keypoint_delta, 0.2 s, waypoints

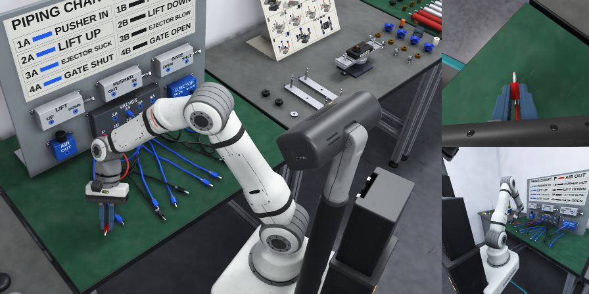R -273 1176 892, -2 87 -49, -100 0 5, 11. Base. Camera 1222, 3 69 72, 100 -4 0

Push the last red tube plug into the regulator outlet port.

R504464519459500501484500510 B501500500
